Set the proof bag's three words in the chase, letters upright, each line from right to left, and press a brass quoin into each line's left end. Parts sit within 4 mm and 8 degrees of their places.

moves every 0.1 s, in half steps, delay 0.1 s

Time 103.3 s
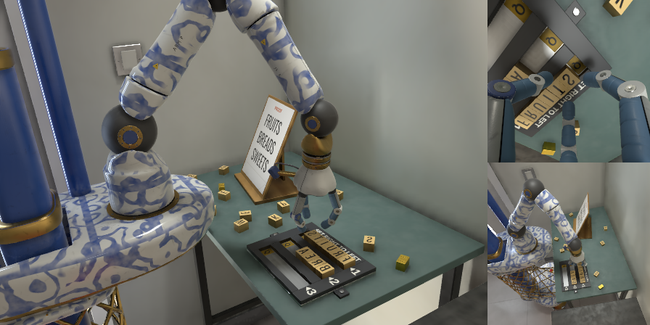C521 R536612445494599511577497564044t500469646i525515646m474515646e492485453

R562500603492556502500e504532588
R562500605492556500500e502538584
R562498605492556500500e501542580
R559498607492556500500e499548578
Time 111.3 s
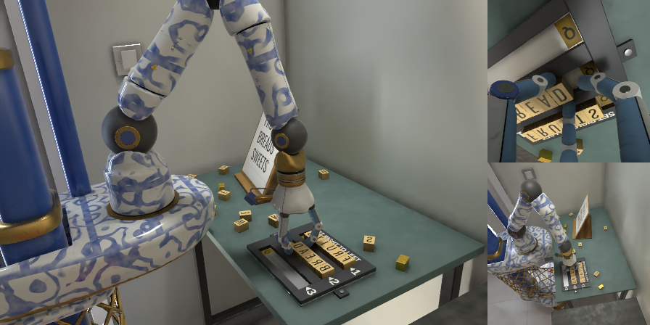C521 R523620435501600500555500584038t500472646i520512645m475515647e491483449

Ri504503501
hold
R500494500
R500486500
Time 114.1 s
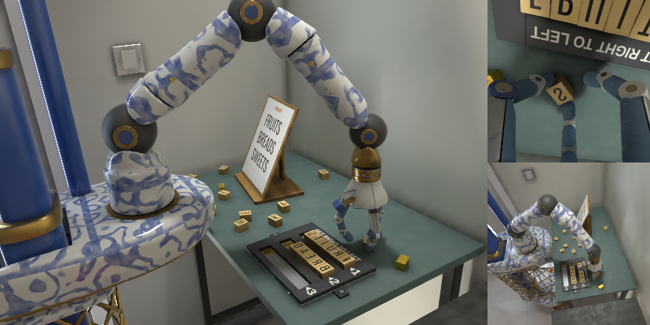C521 R562622437500600500485500599043t500470647i525515646m474515646e508500448

hold
R500500500500498500500t500503500i499499500m502498500
Rt500505500i497498500m504497500
R500500500500500500500t500505500
Rt500505500i497498500m504498500
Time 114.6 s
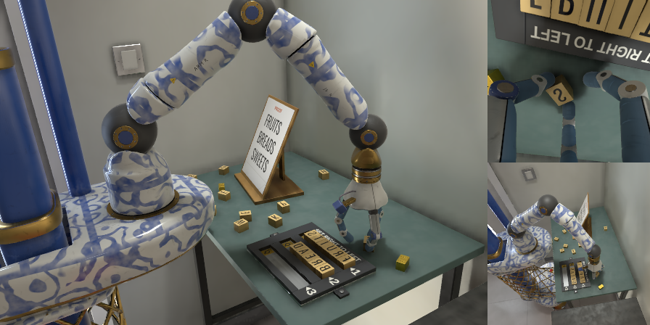C521 R562622437500600500484500599038t500474647i524514646m476514646e508500448

Rt500501500i497498501m499500500
Ri497498501m499500500
Ri496498501
Rt500505498i497498498m505497498
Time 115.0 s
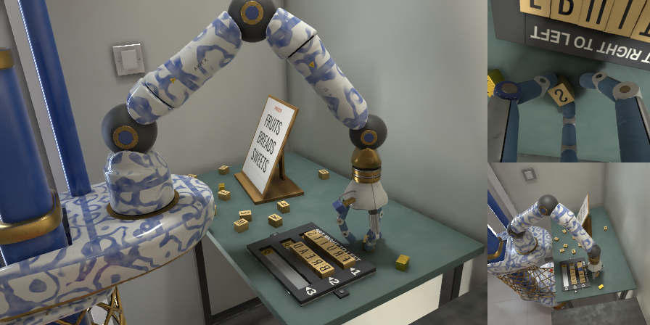C521 R562622437500600500484500599034t500475647i520512647m476514647e508500448

R500498500t500507498i496498497m507496498
R500490500t500506498
R498482500m506495498
R498470500m505493498
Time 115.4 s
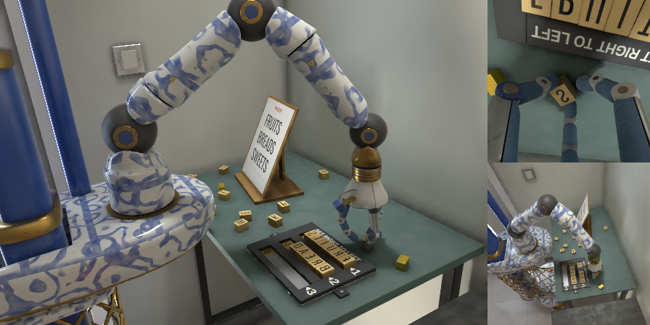C521 R562620437500600500484500599029t500478646i516510644m479515646e507499448

R496460500500502500500
R486456501500508502500
R470456503498514504500
R448464504498526504500
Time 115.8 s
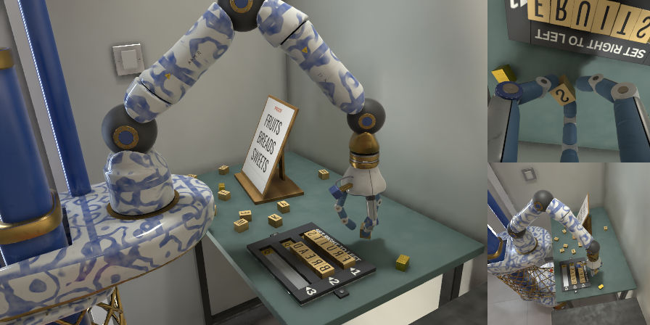C521 R560613437500600500488500599029t500477646i516510644m479514647e504494448

R426476507496538506500
R410486508494546508500
R401494512494550510500
R399504512494552510500e461476532
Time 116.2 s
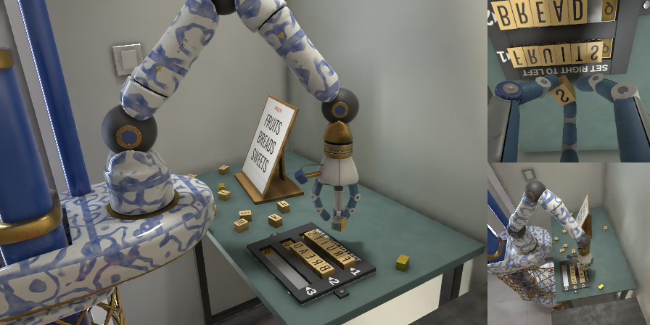C521 R541608439494600497521504598029t500477646i516510644m479514647e492484453

R403512510492550508500e467482533
R418516508492542506500e477490525
R436518505494532506500e489496520
R460516502496520504500
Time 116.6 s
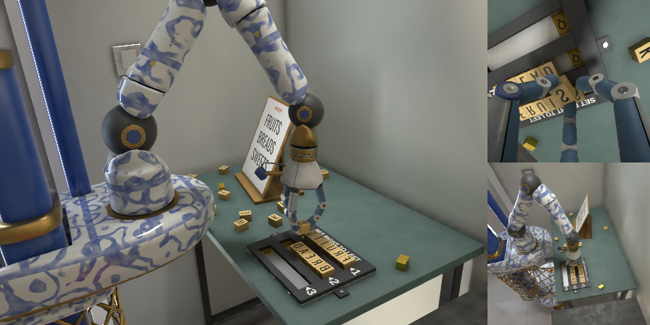C521 R523611440489599494550510586029t500477646i516510644m479514647e487481459

R480510501m504493498
R494504500500502502500
hold
hold
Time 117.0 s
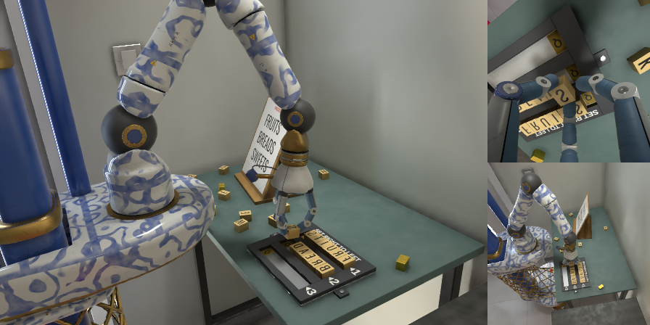C521 R521612440488599494553512584029t500477646i516510644m478514647e487482459

hold
R498514500500498498500
R496528498500496496500
R498528498
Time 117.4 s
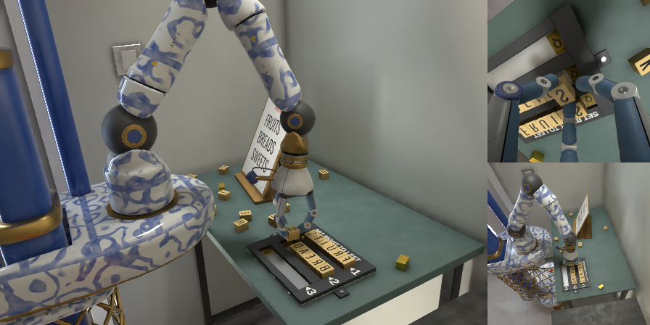C521 R520615440489599494552511585029t500477646i516510644m478514647e489483459

R500520500
R502512502
R502508500502500496500
R500506498506500490500
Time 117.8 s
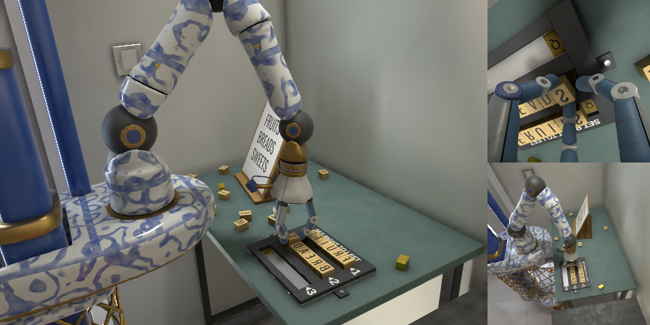C521 R521619440490599494552510585029t500477646i516510644m478514647e491485458

R496508496509500484500
R496508496509500484500
R496506496507500486500
hold
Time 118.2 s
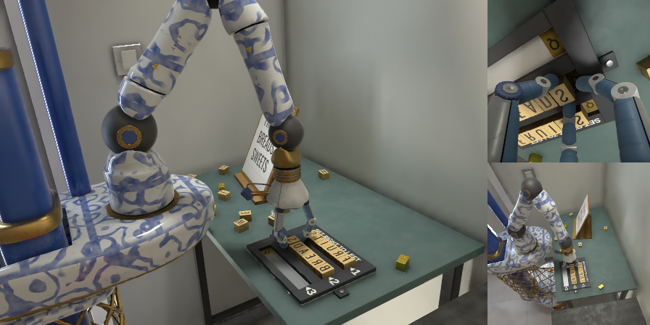C521 R520620440501600500553500585029t500477646i516510644m478513647e490482450

hold
R500500500
hold
Rt500503499m503495498
Rt500501500m501498500
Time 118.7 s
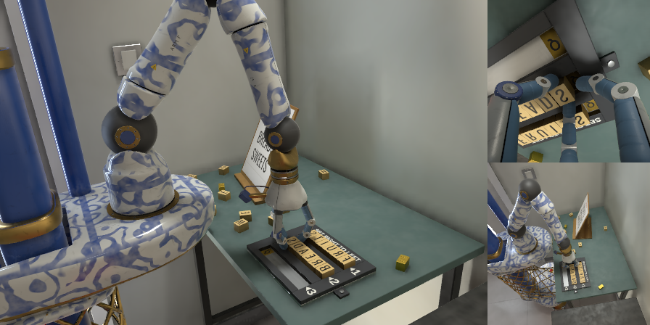C521 R520620440502600500552499585029t500477646i516510644m478514647e490482449

Rt500499500m499500500
Rt500498500i501501500m499501500
Rt500498500i502501500m499501500
Rt500497500i503502500m498501500
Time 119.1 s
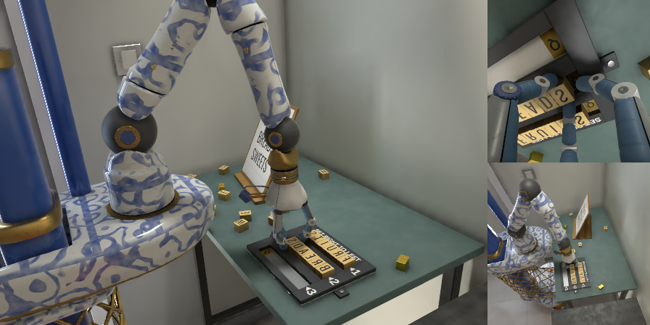C521 R520620440502600500552499585032t500475646i517510644m476515647e490482449

Rt500495500i504502500m496502500
Rt500495500
Rt500496500
hold
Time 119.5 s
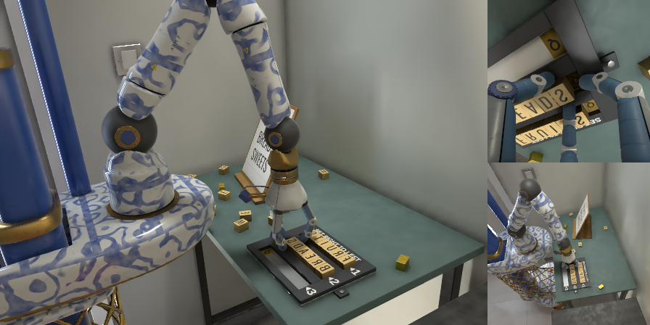C521 R520620440502600500552499585041t500470646i521512644m473517647e490482449

hold
R500494500
R500486502
R498478506i503501501m501499500
R493470514500498500500t500501500i504502502
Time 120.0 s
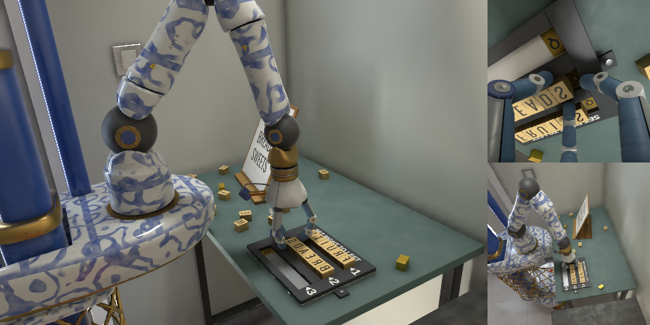C521 R520618440502600500552499585042t500469646i521512644m473517647e488481450

R482464537502496502500
R471464561504494506500i503502501
R460470588504490508500
R451476606506488508500
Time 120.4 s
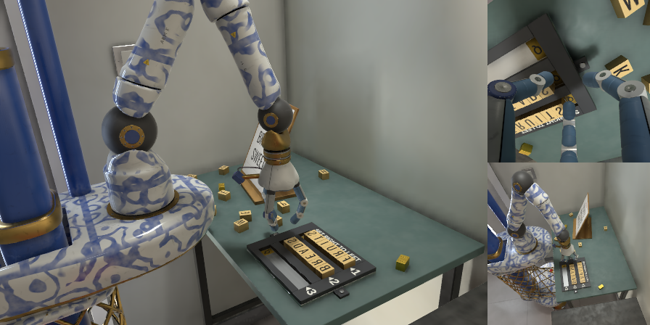C521 R514611452499600502548499587044t500470646i525514646m474516647e478476456

R443482616506486508500
R439484615508486508500
R437486617508486508500
R435488615508484510500e467496531
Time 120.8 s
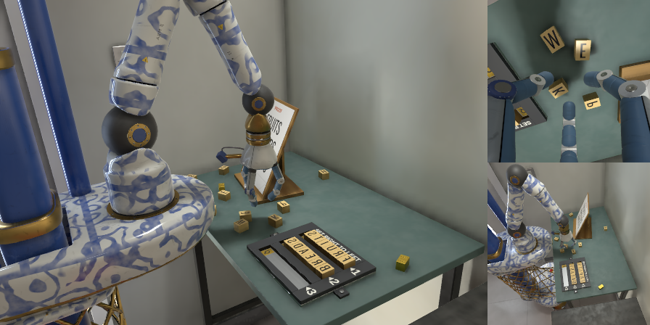C521 R501607477493600506539498592044t500470646i526515646m474516647e469473462

R435490617510484510500e473500533
R439492619510484508500
R443494622510484508500
R447496624510484508500
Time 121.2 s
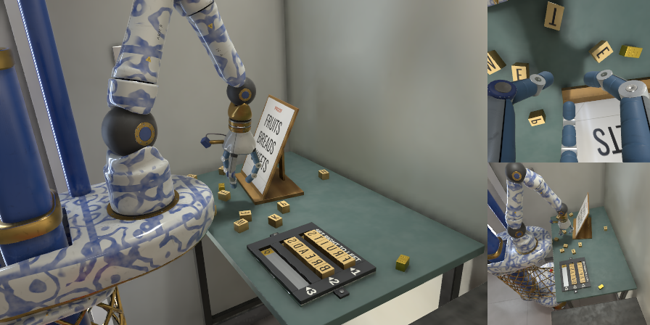C521 R488605502486599509529495596044t500470646i526515646m474516647e464474470

R451500624512484509500
R453502626512486509500
R458504628512486509500
R464506631512486509500
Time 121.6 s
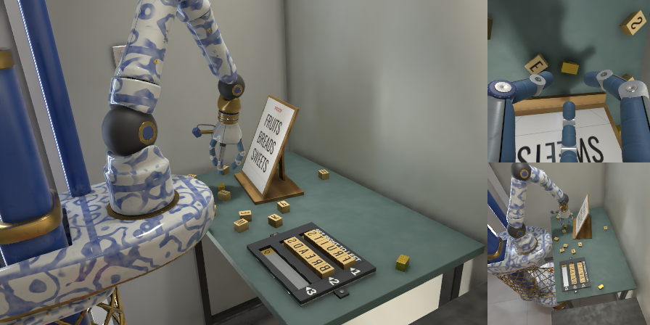C521 R477606528479597513518491598044t500470646i526515646m474516647e464479481

R476514629512486507500
R489524622512488507500e519554567
R506530602510492506500
R517530577508494504500
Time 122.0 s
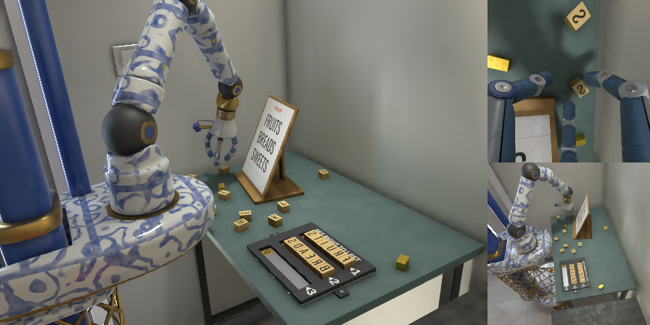C521 R474610553473595517510486598044t500470646i526515646m474516647e467489494

R516522547
R511514522506500502500
R506506508
hold
